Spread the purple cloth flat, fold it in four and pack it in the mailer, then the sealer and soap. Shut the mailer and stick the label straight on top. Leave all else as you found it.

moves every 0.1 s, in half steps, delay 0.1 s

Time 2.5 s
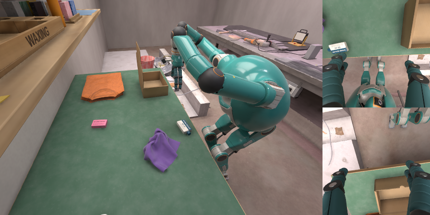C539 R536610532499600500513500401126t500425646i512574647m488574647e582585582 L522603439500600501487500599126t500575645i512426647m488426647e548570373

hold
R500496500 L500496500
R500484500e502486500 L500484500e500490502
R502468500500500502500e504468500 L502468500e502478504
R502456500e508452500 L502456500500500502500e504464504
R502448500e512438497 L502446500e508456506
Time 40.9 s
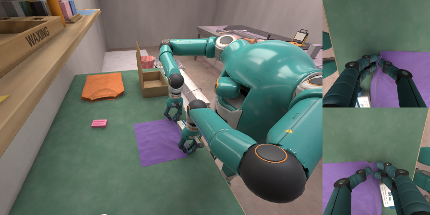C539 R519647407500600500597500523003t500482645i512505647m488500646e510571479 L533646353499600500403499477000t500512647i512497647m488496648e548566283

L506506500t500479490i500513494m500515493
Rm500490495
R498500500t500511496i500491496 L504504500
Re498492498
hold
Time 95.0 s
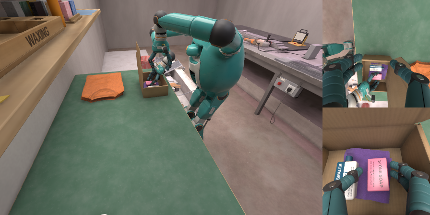C539 R481641506437577485476500597059t500461645i512538647m488538647e489571578 L501589448500600500403500476062t500540646i512461647m488461647e556535398

R500458500 L485492511t500488500i500512500m500512500
R500442500500504498500 L481490513t500488500i500512500m500512500
R500432500498508496500 L481490513t500496499i500503499m500503499
R498420500496512494500 L481490513t500485496i500511497m500511497
R498410504496518492500e500442504 L479490511t500497500i500502500m500502500
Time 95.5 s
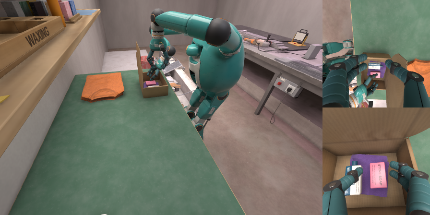C539 R481629506438577486479501598059t500461645i512538647m488538647e489564579 L497587451500600500403500476039t500529646i512472647m488472646e552534401

R499414514493530486500 L477494511t500486496i500511498m500511498
R495422526491542480500 L476496507t500503502i500499502m500499502
R492432544487558475500 L474496505i500499501m500499501
R491440559484570469500 L474494505e485492517
R489444563482574467500 L474496505
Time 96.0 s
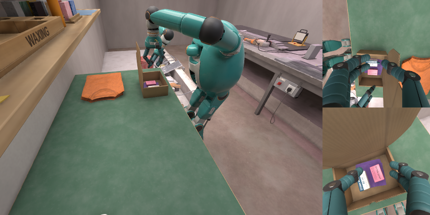C539 R480607512448585498514511598059t500461645i512538647m488538647e490552584 L491585454500600500403500476027t500522645i512478646m488478646e547534405

R487444563482576467500 L474496501
R481448555482576465500e513472549 L476502497t500501500
R470446546482576465500e516458545 L476502493
R464444540482574467500e516466537 L476502493
R460448536482570469500 L476502495
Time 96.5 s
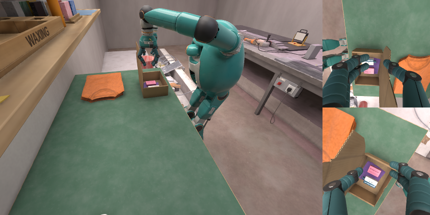C539 R477592528481598507579511560059t500461645i512538647m488538647e493544597 L484585454500600500403500476031t500525646i512477647m488476646e543534409

R455464522487550477500 L478502495
R450486505493528488500 L480504495
R443498491498512496500 L480502493
R439504485 L480502493
R445506485 L480502495
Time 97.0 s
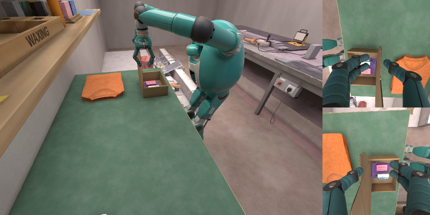C539 R464585532500600500597500524059t500461645i512538647m488538647e494543599 L478585452500600500403500476031t500525646i512477647m488476646e540535412

R453506487 L482502497
R471504492
hold
L500500500
hold
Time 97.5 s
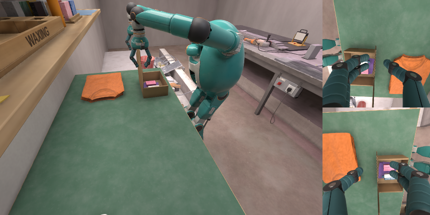C539 R454586530500600500597500524059t500461645i512538647m488538647e492544592 L474586452500600500403500476032t500525646i512477647m488476646e538535414

R500504500t500504500i500496500m500496500 L500504500
R502516500t500512500i500488500m500488500 L500516500
R502532502i500488500m500488500 L500532500
R502542502500502500500t500501500i500499500m500499500 L500542502
R504542502t500509498i500493498m500493498 L502542502500502500500
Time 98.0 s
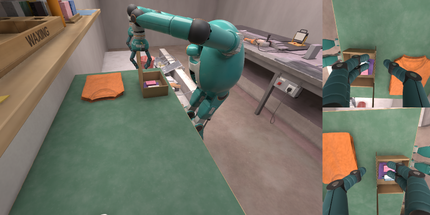C539 R455589530500600500597500524042t500470645i512529647m488530647e492546593 L474589452500600500403500476032t500525646i512477647m488476646e538537413

R504538502t500503500i500496500m500496500 L502540500
R502532502t500510498i500492498m500492498 L500534500
R502520500t500520493i500483496m500483496 L500520502
Rt500503500i500498500m500498500
Rt500494503i500504502m500504502
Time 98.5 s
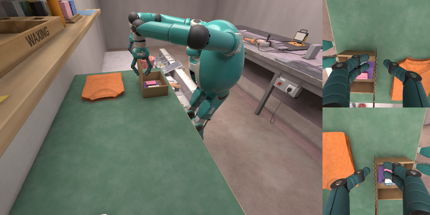C539 R456599530500600500597500523022t500481643i512520645m488520645e492550595 L474599452500600500403500477032t500525646i512477647m488476646e537541412

Rm500508503
Rt500500502i500498501m500498501 Lt500495500i500504500m500504500
Ri500496500m500496500 Li500505500
Rt500505500i500495500m500495500 Lt500495500i500505500m500505500
Rt500505500i500495500m500495500 Lt500495500i500505500m500505500
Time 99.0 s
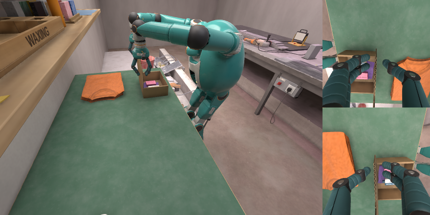C539 R456599530500600500597500523023t500480646i512520646m488520646e492550595 L474599452500600500403500477026t500522646i512479647m488479646e537541412

Rt500505500 Lt500495500i500505500m500505500
Rt500505500i500495500m500495500 Lt500495500i500505500m500505500
Rt500505500i500495500m500495500 Lt500495500i500505500m500505500
Rt500505500i500495500m500495500 Lt500495500i500505500m500505500
Rt500505500i500495500m500495500 Lt500495500i500505500m500505500
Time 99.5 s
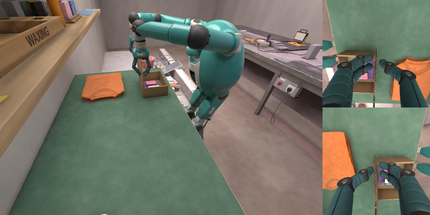C539 R456599530500600500597500523010t500487645i512513647m488514647e492550595 L474599452500600500403500477012t500515646i512486647m488485646e537541412

Rt500505500i500495500m500495500 Lt500495500i500505500m500505500
Rt500500499i500495500m500495500 Lt500495500i500505500m500505500
Rt500499500i500495500m500495500 Lt500495500i500506500m500505500
Rt500505498i500497499m500498499 Lt500496498i500503498m500503498
Rt500515494i500493496m500493496 Lt500489494i500508496m500508496
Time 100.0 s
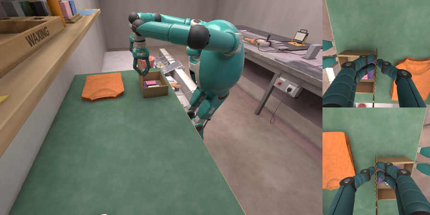C539 R456599530500600500597500523001t500489646i512508647m488507647e492550595 L474599452500600500403500477000t500509646i512492647m488491647e537541412

Rt500522489i500488493m500488493 Lt500481489i500514493m500514493
Rt500522488i500485492m500486493 Lt500480488i500516492m500515492
Lt500481489i500516492m500516492
Rt500520489 Lm500516493
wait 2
R512500501500528498500 L510500503500472500500
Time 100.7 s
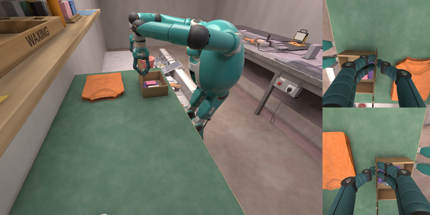C539 R456599530500600500597500523000t500493645i512507646m488507646e492550595 L474599452500600500403500477000t500507645i512493646m488492646e537541412

R524500503500556498500 L523500509500444500500
R530500500500564500500 L525498513500436500500
R530500496500566500500 L523498517500436500500
R530500492500566498500 L521500521500434500500e506484500
R527500488500566498500 L519500525500434500500e504482502
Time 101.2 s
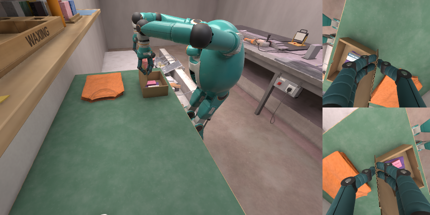C539 R462599531500600500596500471000t500493645i512507646m488507646e492549597 L480599455500600500426500432000t500507645i512494646m488491646e540540410

R525500483500564500500 L516498527500434502500
R525500481500564500500 L512498529500434500500
R525498477500564498500e499486488 L508498530502436500500
R521500477500566498500 L506500532502436500500i500513493m500516492
R519500473500566500500 L504498532500434500500
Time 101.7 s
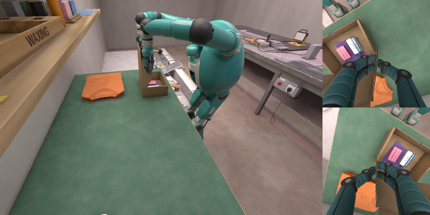C539 R468599526500600500561500421000t500493645i512507646m488506646e492547596 L483599461500600500480500402000t500507645i512494646m488492646e540536411

R514500471500564500500 L500498530500434500500
R512500471500564498500 L496498530500434500500
R509500473500558498500 L493500526500442500500
R505500486500526500500 L495498514500474500500
R500500500498490500500 L500498498500510500500
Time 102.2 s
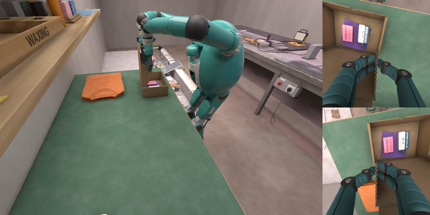C539 R471599520500600501510500400000t500493645i512507646m488506646e491546591 L483599468500600500535500406000t500507645i512493646m488493646e536534416

R497500512498460500500 L503498484500540500500
R493500520500442500500 L505500476500558500500e515500483
R489500525500434500500 L503500474500564500500
R487500523500432500500 L501498474500566500500
R483502521500434500500 L499502474500566500500
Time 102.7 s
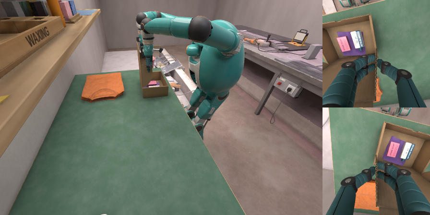C539 R469598525500600500551500414000t500493645i512507646m488507646e492547594 L484599463500600500492500400000t500507645i512493646m488493646e539534413

R483500519500440500500 L495500474500560500500
R489500511500464502500 L495498484500536500500i500516493m500514493
R496500504500488502500 L498500496500512500500
L500500500
hold
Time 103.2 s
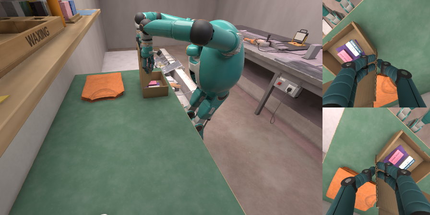C539 R466599528500600500578500437000t500493645i512507646m488507646e492548597 L483599459500600500458500409000t500507645i512493646m488493646e540537411

Rt500515492i500488494m500489495 Lt500485492i500512495m500511495
Rt500505498i500496499m500496499 Lt500495498i500504499m500504499
Rt500499500i500501500m500501500 Lt500501500i500499500m500499500
Rt500498500i500502500m500502500 Lt500502500i500498500m500498500
Rt500497500i500503500m500503500 L500500500t500503500i500497500m500497500
Rt500496500i500504500m500504500 Lt500504500i500496500m500496500
Rt500489500i500510500m500511500 Lt500511500i500490500m500490500
hold
Rm500507500 Li500493500m500493500
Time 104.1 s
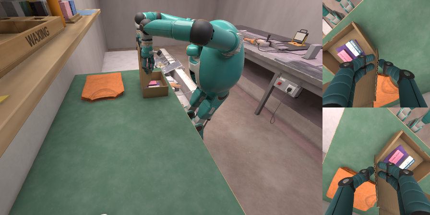C539 R466599528500600500578500437010t500486646i512513646m488513646e492548597 L483599459500600500458500409010t500514645i512487646m488487646e540537411

hold
hold
Ri500501500
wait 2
R500474500t500497500i500503500m500504500 L500476500
R500450500 L500450500
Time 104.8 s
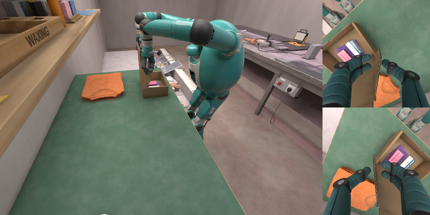C539 R466598528500600500578500437024t500479645i512520646m488520646e492548597 L483598459500600500458500409024t500521645i512480647m488481646e540537411

R500436500m500503500 L500438500
R498438502500506498500 L500442498500506500500
R494444506494526492500 L493458490506524508500
R493454510489548487500 L487478485511542515500
R491462515487562483500 L485494479513554521500
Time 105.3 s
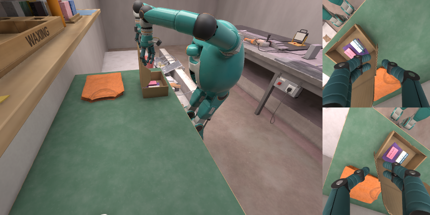C539 R466582529503600496568495427029t500476645i512523647m488523646e494541596 L482585458496600504447501415024t500521645i512480647m488481646e542532411

R491464517485568483500 L481498475515562525500
R491464519483568483500 L481502475517564525500
R491464519483570481500 L481504475517566525500
R491466519485570481500 L479504475515566525500
R493466514485568481500 L479504475517566525500
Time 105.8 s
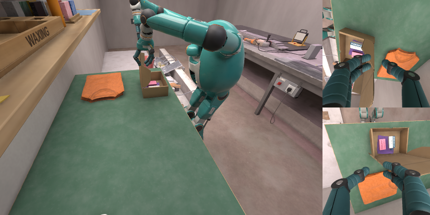C539 R464572533511596476508475404030t500476645i512523647m488523646e497539604 L476584452482595526409494459024t500521645i512480647m488481646e550539401

R492470504485566475500 L479502475517566525500
R494478492484560471500e511490517 L479504475515562525500
R493490484486546473500e517462509 L483506483513550519500
R495496480489532475500e522440499 L487508491509534514500
R497496480491528476500e521436489 L492508492507528512500
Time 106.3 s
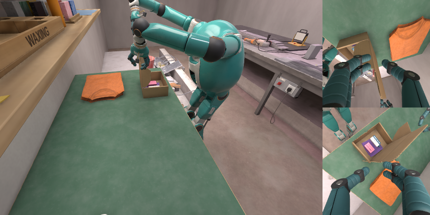C539 R462566532515589457452468418030t500476645i512523647m488523646e501535611 L470585447484585550403477508024t500521645i512480647m488481646e551549397

R497496478491526476500e521440483 L492508492507526512500
R497500474488530473500e519444477 L492522498504518506500
R494498470486538469500e521444473 L492532504502510504500e494510502
R494498468486542465500e520446467 L495536510500506502500e498510502
R494496464484546459500e520446459 L497538512
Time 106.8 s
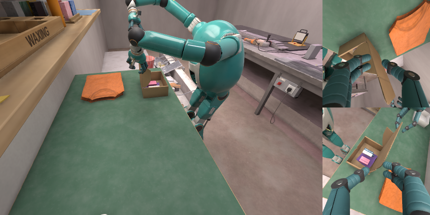C539 R461565524521578441423476441030t500476645i512523647m488523646e506518605 L468591447487582556408469524024t500521645i512480647m488481646e548553398

R494500460482550457500e519452453 L499540512e498508502
R496506458484544463500e516464457 L498524506e498514498
R498518460488532471500e504482464 Le500516496
R504516460493518484500e501492474 L500496500
R510524461498508494500e495500478
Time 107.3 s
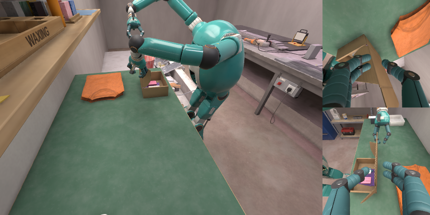C539 R460566512519561423403499475030t500476645i512523647m488523646e510507594 L468597449487582556408469524024t500521645i512480647m488481646e548557399

R512532461
R510532459
R510532461
R508526468
R505514482 L500500500
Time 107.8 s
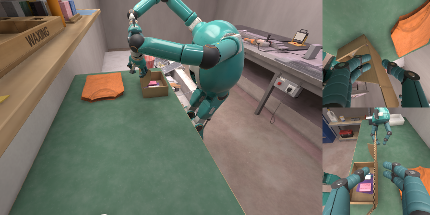C539 R462574501519561423403500477030t500476645i512523647m488523646e507509587 L468597449487582556408469524024t500521645i512480647m488481646e548556399

hold
hold
hold
Rt500505500i500495500m500495500
hold
Rt500505500i500495500m500495500
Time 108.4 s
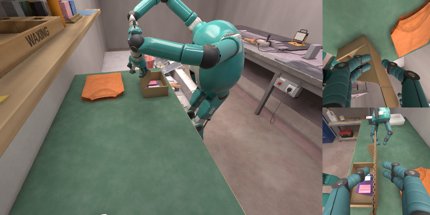C539 R463575500518560423403500477025t500478646i512521647m488521647e507510586 L468597449487582556408469524024t500521645i512480647m488481646e548556399

Rt500505500i500495500m500495500
Rt500505500i500495500m500495500
Rt500505500i500495500m500495500
Rt500505500i500495500m500495500
Rt500505500i500495500m500495500
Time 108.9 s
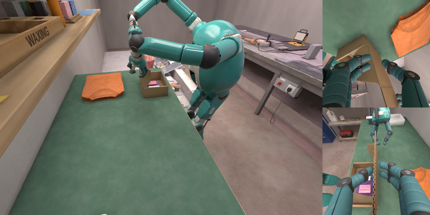C539 R463575500518560423403500477011t500486645i512514647m488514647e507510586 L468597449487582556408469524024t500521645i512480647m488481646e548556399

Rt500505500i500495500m500495500
Rt500505500i500495500m500495500
Rt500505500i500495500m500495500
Rt500501500i500499500m500497500
Rt500509495i500493496m500494497
Rt500517490i500487493m500488493
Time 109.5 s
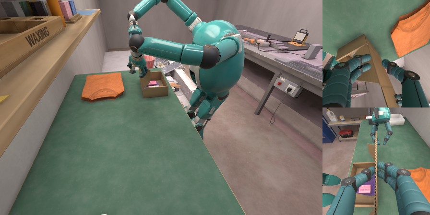C539 R463575500518560422403500477000t500491646i512509647m488508647e507510586 L468597449487582556408469524024t500521645i512480647m488481646e548556399

Rt500522487i500483491m500484491
Rm500485492
hold
Rt500520489
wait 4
R514500503493500524500
R527502509487500549500
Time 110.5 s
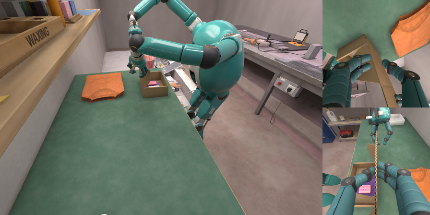C539 R463575500517560422403498477000t500493645i512507646m488507646e507510586 L468597448487582556408469524024t500521645i512480647m488481646e548556399

R531506510485500559500
R529510508485500559500
R527518509485500559500i500481491m500487494
R524522507485498557500
R522526507487498555500t500518490i500478489
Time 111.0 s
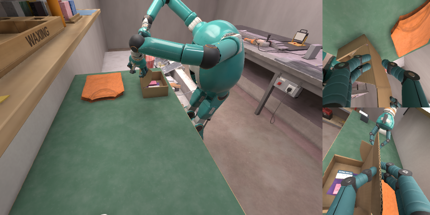C539 R470576501485549414419444482000t500494644i512511647m488506645e511512607 L468597449487582556408469524024t500521645i512480647m488481646e548556399

R518532505489500555500
R512534505489500553500i500475488
R508534504487500551500t500518490i500479491m500485493e482616543
R506534504485500551500e486614529
R506534504485500553500
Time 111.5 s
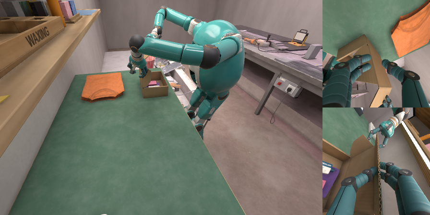C539 R474581502465526410458410490000t500495644i512511647m488507646e507540624 L468597448487582556408469524024t500521645i512480647m488481646e548556399

R504538504483500555500
R502534504483500557500i500482492m500483491
R498536502483500557500e510616503
R494536500483500559500e514612497
R490538501483502559500e516606491
